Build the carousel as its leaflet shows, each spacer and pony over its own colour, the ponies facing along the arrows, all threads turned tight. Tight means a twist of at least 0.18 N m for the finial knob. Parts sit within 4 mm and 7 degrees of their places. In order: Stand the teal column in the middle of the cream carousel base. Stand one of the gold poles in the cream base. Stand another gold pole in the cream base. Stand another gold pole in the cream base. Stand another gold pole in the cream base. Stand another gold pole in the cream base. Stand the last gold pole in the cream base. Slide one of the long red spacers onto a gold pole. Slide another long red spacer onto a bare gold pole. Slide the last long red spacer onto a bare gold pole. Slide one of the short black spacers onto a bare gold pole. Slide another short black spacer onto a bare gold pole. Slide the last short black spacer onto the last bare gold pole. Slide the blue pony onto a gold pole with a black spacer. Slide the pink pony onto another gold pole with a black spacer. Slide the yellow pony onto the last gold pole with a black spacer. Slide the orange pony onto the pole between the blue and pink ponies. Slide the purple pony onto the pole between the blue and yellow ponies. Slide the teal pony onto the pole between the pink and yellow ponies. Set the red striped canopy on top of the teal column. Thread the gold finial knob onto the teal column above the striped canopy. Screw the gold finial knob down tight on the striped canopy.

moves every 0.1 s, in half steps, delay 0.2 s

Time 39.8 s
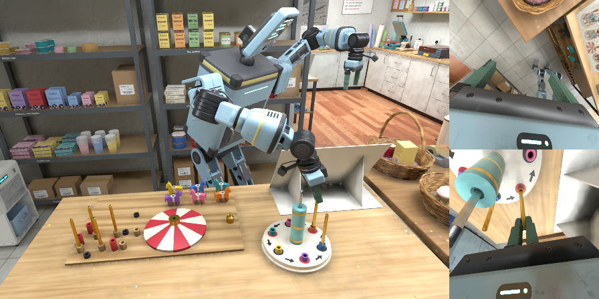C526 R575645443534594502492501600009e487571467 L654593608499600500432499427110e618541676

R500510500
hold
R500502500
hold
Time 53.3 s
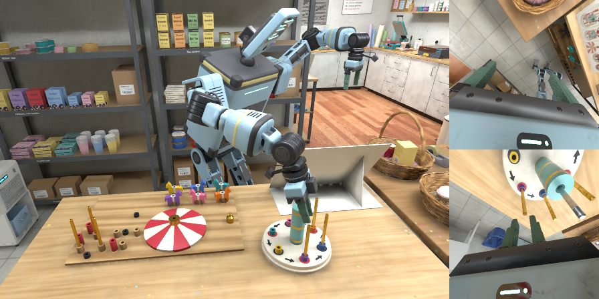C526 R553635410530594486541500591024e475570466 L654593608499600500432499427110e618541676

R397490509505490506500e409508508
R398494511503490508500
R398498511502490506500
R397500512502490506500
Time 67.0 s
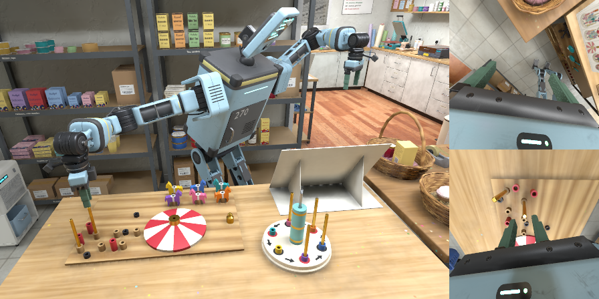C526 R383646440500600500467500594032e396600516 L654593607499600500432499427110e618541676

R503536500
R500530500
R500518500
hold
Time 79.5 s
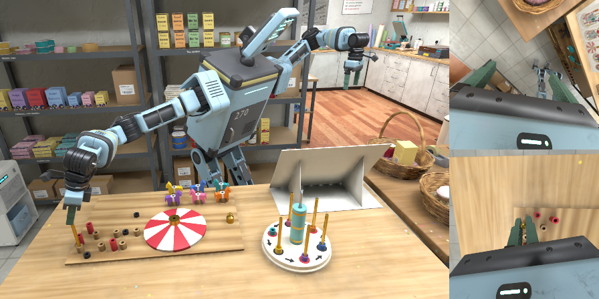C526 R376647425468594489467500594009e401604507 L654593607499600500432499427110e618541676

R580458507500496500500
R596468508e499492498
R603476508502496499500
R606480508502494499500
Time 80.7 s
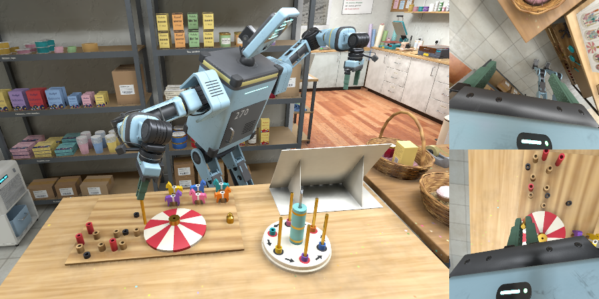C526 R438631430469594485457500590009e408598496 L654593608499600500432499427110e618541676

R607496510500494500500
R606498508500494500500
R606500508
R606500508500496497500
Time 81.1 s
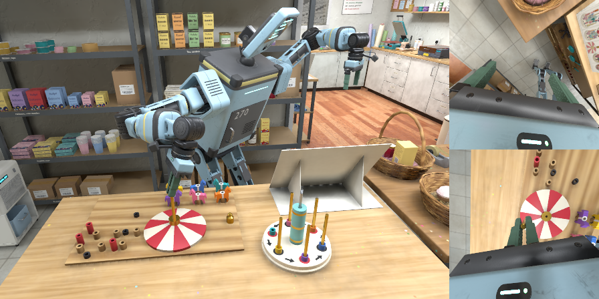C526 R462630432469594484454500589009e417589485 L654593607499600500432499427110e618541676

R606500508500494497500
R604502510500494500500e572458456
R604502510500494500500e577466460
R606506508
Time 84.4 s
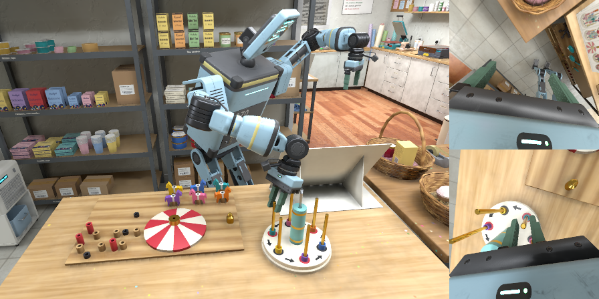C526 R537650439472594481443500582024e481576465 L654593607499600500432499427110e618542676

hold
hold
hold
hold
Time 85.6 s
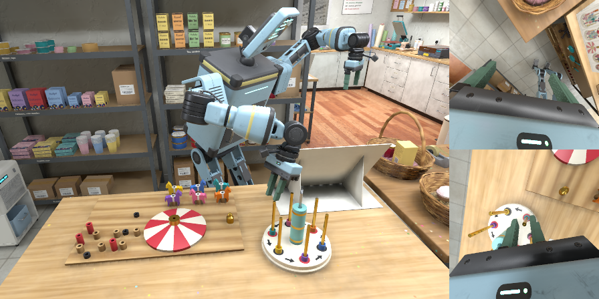C526 R533636439472594480442500581024e474570466 L654593608499600500432499427110e618541676

R398500496498490501500
R396506495501490502500e396524515
R396508495501490502500e397534522
R395512496498490501500
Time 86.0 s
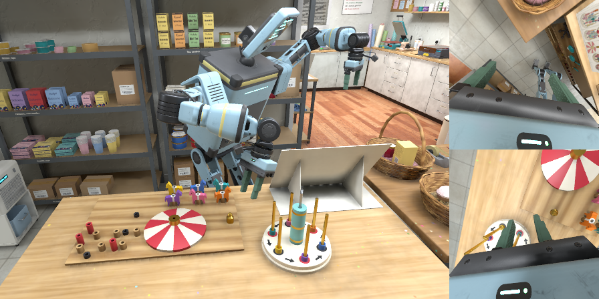C526 R511635437473594478436500577039e452572468 L654593608499600500432499427110e618541676

R396512498498492501500
R398516496500492503500
R398518496500490503500
R398518496501490502500
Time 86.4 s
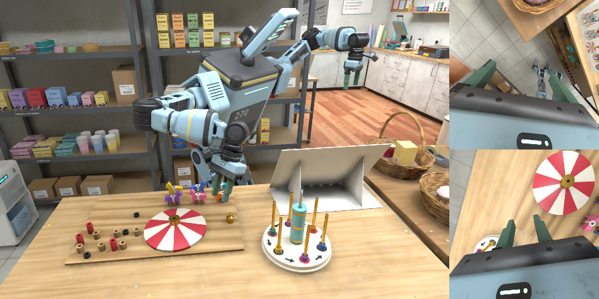C526 R488638436474593475431500572039e430581476 L654593608499600500432499427110e618541676

R398518496500492500500
R398520496498492501500e429552568
R398520496498490501500
R396520495498490501500
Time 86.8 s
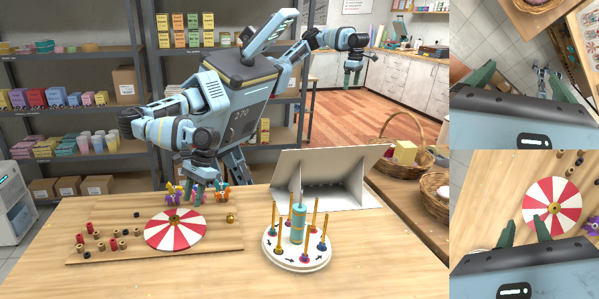C526 R465643436476593473426500567039e412593490 L654593607499600500432499427110e618541676

R399520495498492501500
R398522496500492503500
R398524496500490503500
R399524495498490501500
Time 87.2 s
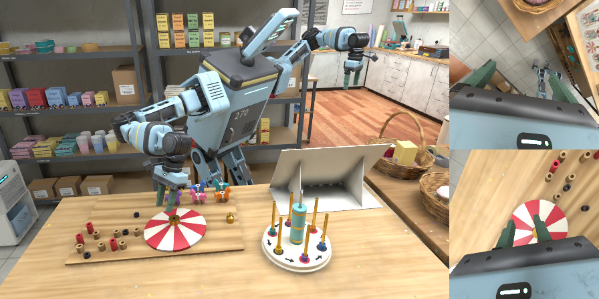C526 R442647435477593470421500562039e401603506 L654593608499600500432499427110e618541676

R399522495498490501500e475512561
R398524496498492501500
R399524495498492501500
R399526495498490501500
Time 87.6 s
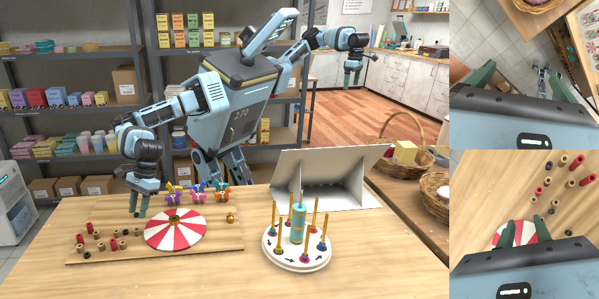C526 R420652434478592468417500556039e396607520 L654593608499600500432499427110e618541676

R400526497498490501500
R400528497498490501500
R399528495498492501500
R399528495500492500500
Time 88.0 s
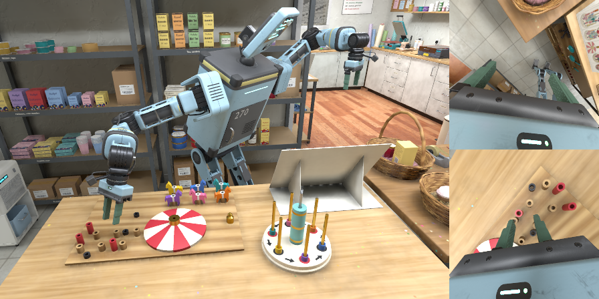C526 R397658433480592466413500549039e394609528 L654593608499600500432499427110e618541676

R405530496498490501500
R420530497498492501500
R439526498498494501500
R468514497
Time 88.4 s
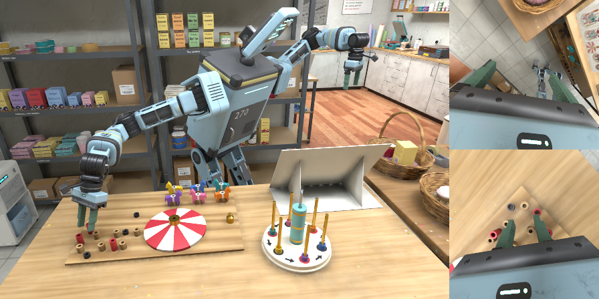C526 R377665432482592464410500544039e394610528 L654593608499600500432499427110e618541676

R490506500500500500500
R500500500
hold
R500502500
R501516502
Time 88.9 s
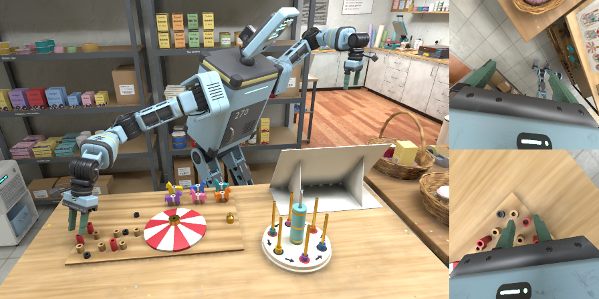C526 R372667432483592464410500543039e394610528 L654593608499600500432499427110e618541676

R500530503
R500532503
R501526502
R500514500
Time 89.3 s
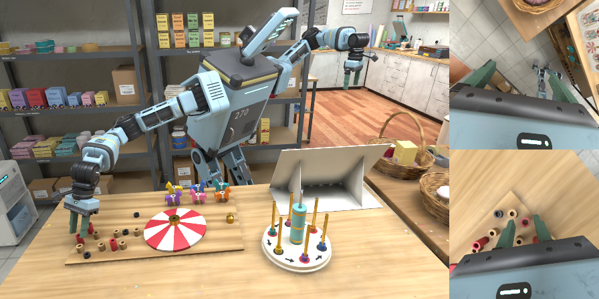C526 R372672432483592464410500543039e395612528 L654593607499600500432499427110e618541676

hold
hold
R501500502497500500492
R501500502497500500461
hold
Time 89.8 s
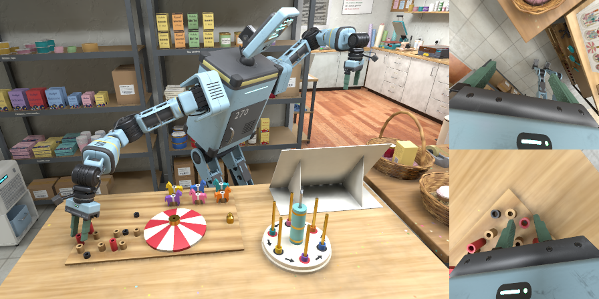C526 R372674432483591463410500543039e395613528 L654593608499600500432499427110e618541676

R500500500
hold
R500498500
R500478500
R503454500
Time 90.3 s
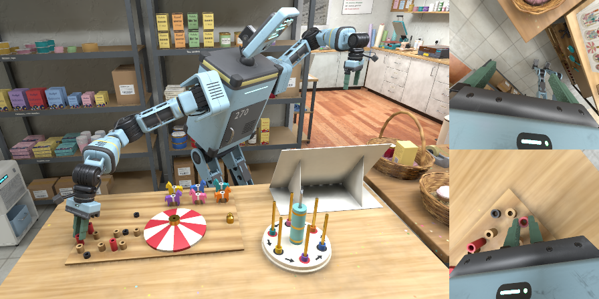C526 R372674433483591462410500543019e395613528 L654593608499600500432499427110e618541676

R518440501
R537434503500498500500
R562438503500496500500
R584448502502494499500
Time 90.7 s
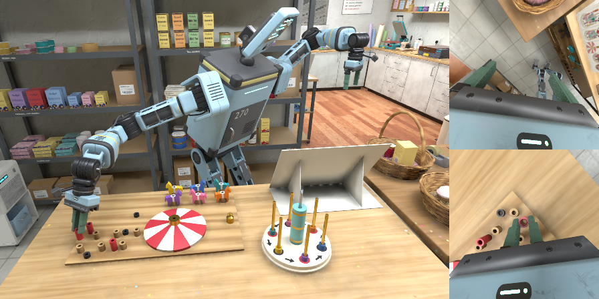C526 R375663433483591462409500542019e393609530 L654593608499600500432499427110e618541676

R597456503502492499500
R600460503500492500500
R601464505500492500500
R602468504502492499500
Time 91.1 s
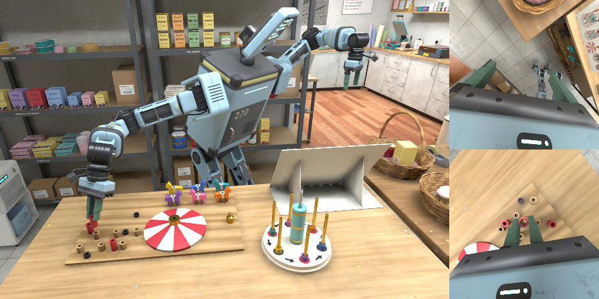C526 R394652434485591462407500538019e393606531 L654593607499600500432499427110e618541676

R604472505502492499500
R604472505500492500500
R604474505500492500500
R602474504502492499500
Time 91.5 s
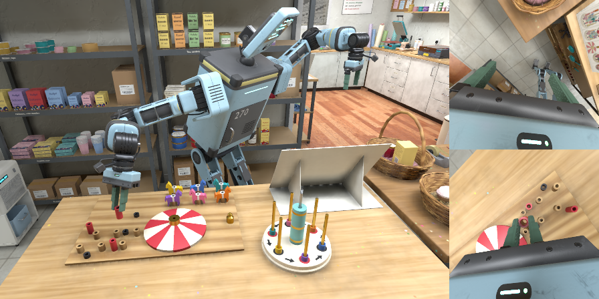C526 R416645435487591461405500532019e393605526 L654593607499600500432499427110e618541676

R604476502502492499500e513480448
R605476504500492500500
R604478505500492500500
R604478505500492500500
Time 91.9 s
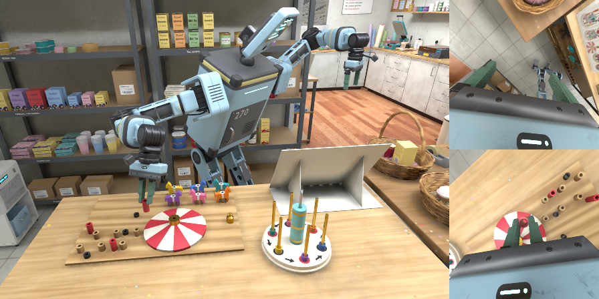C526 R439639436489591460404500527019e397601514 L654593608499600500432499427110e618541676

R605480504500492500500
R605480504500492500500
R605480504502492499500
R605482504502492499500
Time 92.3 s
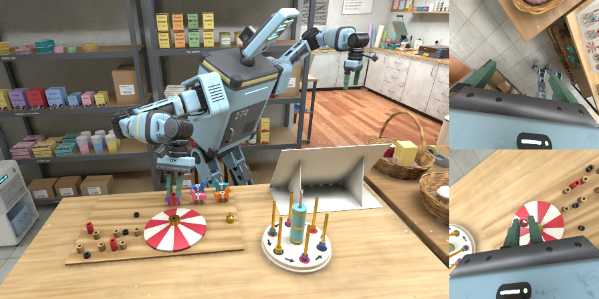C526 R462635437491591460402500521019e405596499 L654593608499600500432499427110e618541676

R605484504500492500500
R604484505500492500500
R605484507499492498500
R606486506499492498500
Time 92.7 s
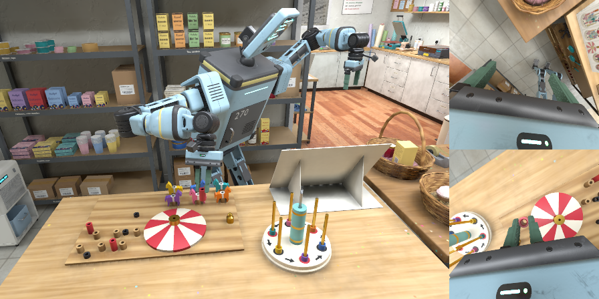C526 R486631438493591460401499515019e419587483 L654593607499600500432499427110e618541676

R605486504500492500500
R605488504500492500500e591466455
R606490506500492500500e593472461
R606490506500492500500e593472468
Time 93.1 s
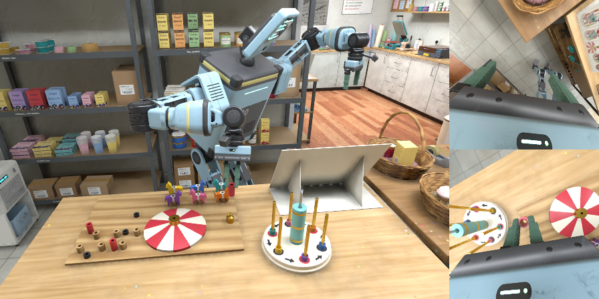C526 R509627439496591459400500509019e438578472 L654593607499600500432499427110e618542676

R608488504499492498500e594472475
R606496506500490497500e597478483
R605496504500490500500e595484487
R605496504500492500500e600488493
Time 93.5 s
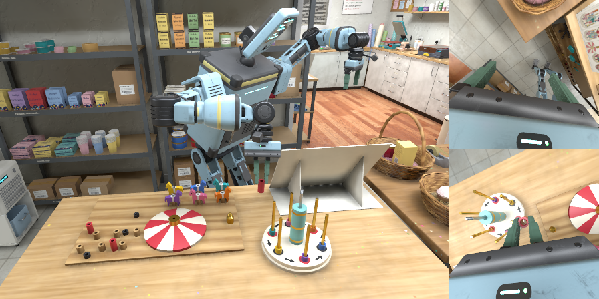C526 R533626440498591459400500503019e459572466 L654593608499600500432499427110e618541676

R608502504499492498500e600494500 Le501504502
R606504506499492498500e599500506
R602514506499492498500
R592526504499492498500
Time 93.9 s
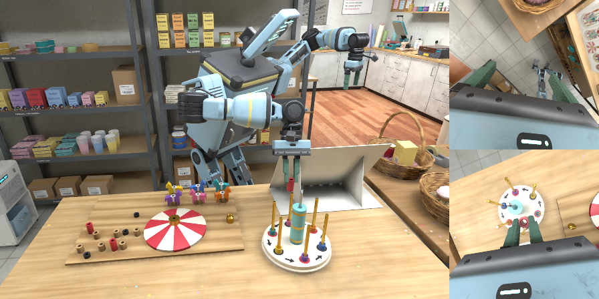C526 R556625441501591459400500497019e482571466 L654593608499600500432499427110e618542676

R561534502
R530532500500498500500
R509522498
hold
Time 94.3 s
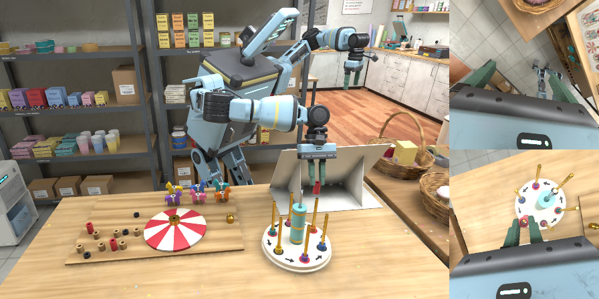C526 R573631442503591459400500493019e496573469 L654593608499600500432499427110e618541676

hold
hold
hold
R498504501
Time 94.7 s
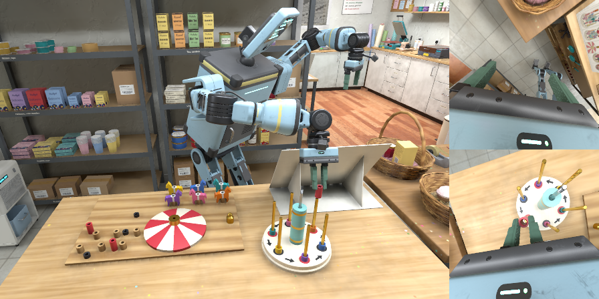C526 R574633442503591459400500492019e496573469 L654593608499600500432499427110e618541676

R500508503500498500500
R500510503
R500510500
R500512500
R500512500
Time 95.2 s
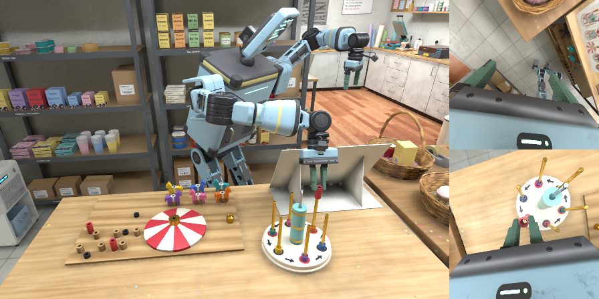C526 R574635443503591459400500492019e496574468 L654593608499600500432499427110e618541676

R501510502
hold
hold
hold
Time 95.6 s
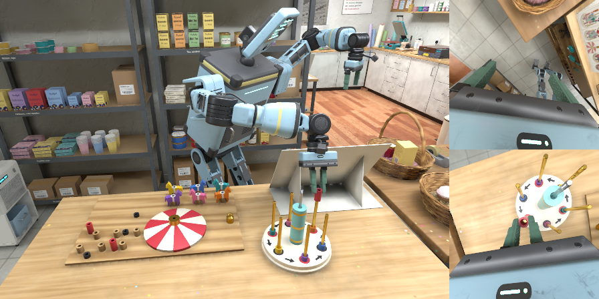C526 R574637443503591459400500492019e496575468 L654593607499600500432499427110e618541676

R497516500
R500534500e500524497
R500550500
R500556500
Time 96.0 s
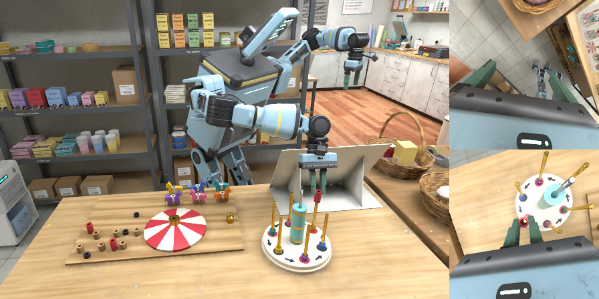C526 R574640443503591459400500492019e496577468 L654593608499600500432499427110e618541676

R500558500e510510503
R500562500e510516503
R502558499e506536501
R500558500e502548499
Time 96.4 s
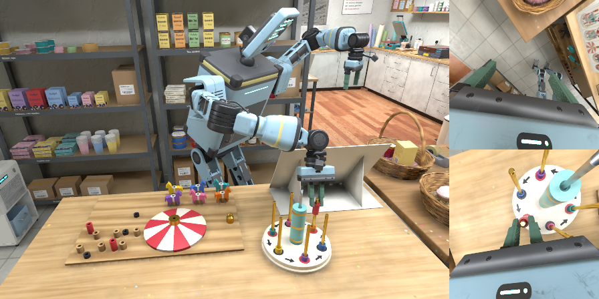C526 R574653443503591459400500492019e498581468 L654593608499600500432499427110e618541676

R498544501500500497500
R496530501500500497516
R497510500
R498506501
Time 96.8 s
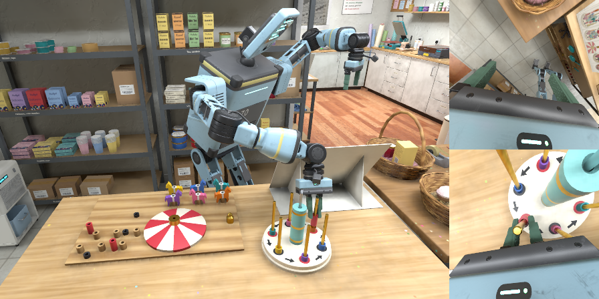C526 R574663443504591459400501492023e498589468 L654593607499600500432499427110e618542676

hold
hold
hold
hold
R503478500
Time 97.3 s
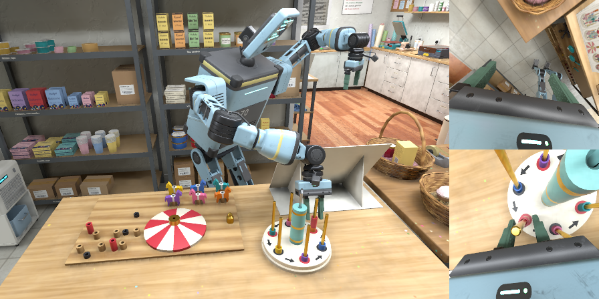C526 R573664443504591460400501492035e498589468 L654593607499600500432499427110e618542676

R504454499500500503500
R503426500
R500410500
R497406500
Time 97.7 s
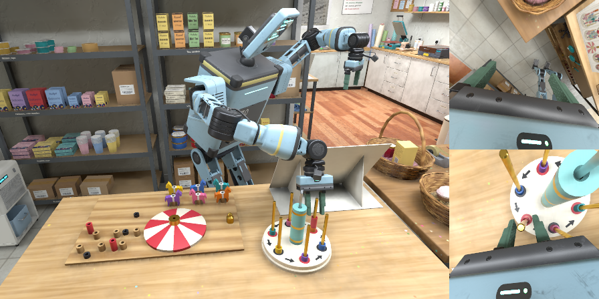C526 R574655443503591459400500492035e498584468 L654593607499600500432499427110e618542676

R490418500502500499500
R466442501504496499500
R437462502508490501500
R412480503510486503500
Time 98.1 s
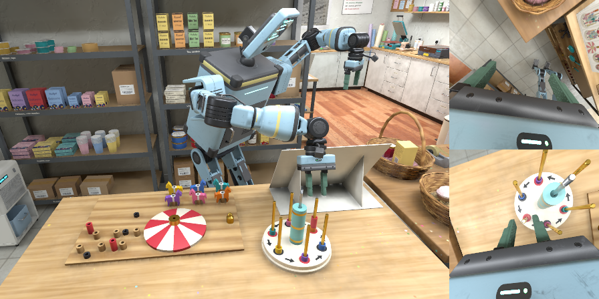C526 R571637443504592461400501490035e492574467 L654593608499600500432499427110e618542676

R400490502511486502504e394484492
R397500502512486503500
R398504504512484503500
R396510505514484505500
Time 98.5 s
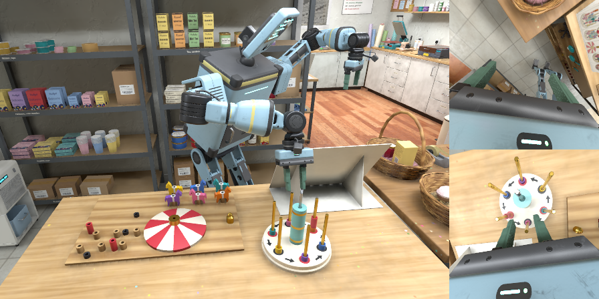C526 R550634443507595468402500480039e470571466 L654593607499600500432499427110e618541676

R396508505512484503500
R396510505512484503500
R396512505512484506500
R398514504512484506500
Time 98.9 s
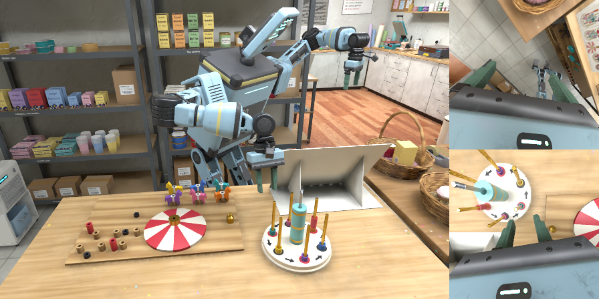C526 R527636444508597478405501467039e446575469 L654593607499600500432499427110e618541676

R398514504512486506500
R395514503512486506500
R395514503511484504500
R398516504509484506500
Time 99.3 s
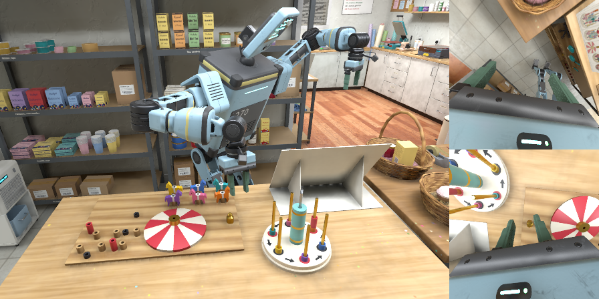C526 R504639445506599487410500456039e427582477 L654593608499600500432499427110e618541676

R398516504510484507500
R398516504510484507500
R395518503510486507500e450528550
R395518503510486507500e459520548
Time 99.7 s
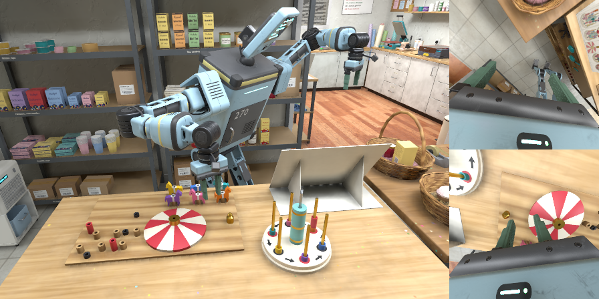C526 R481642446504600495416500445039e413592488 L654593608499600500432499427110e618541676

R395518503509484508500e465522546
R398516501509484508500
R395520503509484508500
R397520502509484508500
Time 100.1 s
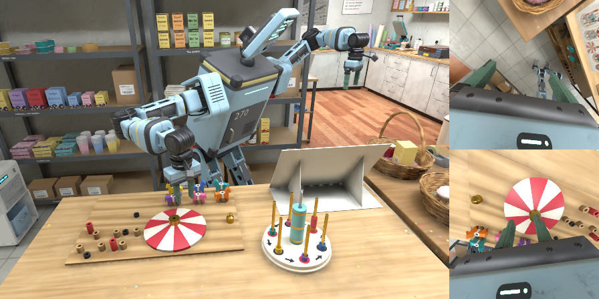C526 R458647447498600502423500436039e404596499 L654593608499600500432499427110e618542676

R395520503509484508500
R397520502509486508500
R397520502507486510500
R397520502507484510500
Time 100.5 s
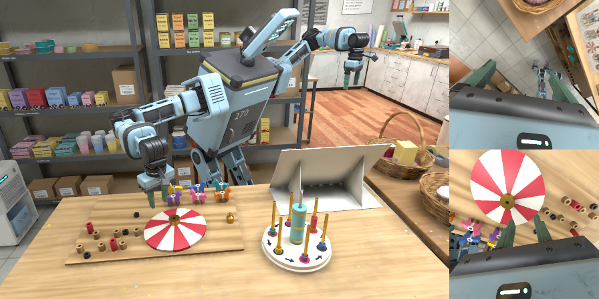C526 R435651447492599508431500428039e399599508 L654593608499600500432499427110e618542676

R397522502507484510500
R397522502507484510500
R397522502507484510500
R397524502506484511500
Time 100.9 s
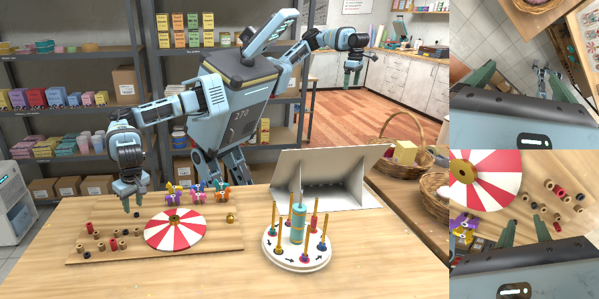C526 R412656448484598512440500420039e397599514 L654593608499600500432499427110e618542676

R396524500506484511500
R397526499506484511500e499508506 Le501500502
R401528501506486511500e501510504
R416528501504488509500
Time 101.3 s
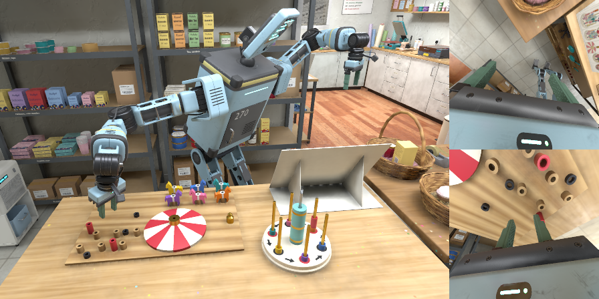C526 R389661448475596515450500413039e396599516 L654593608499600500432499427110e618542676

R437524499502490506500
R467514499501494504500
hold
hold
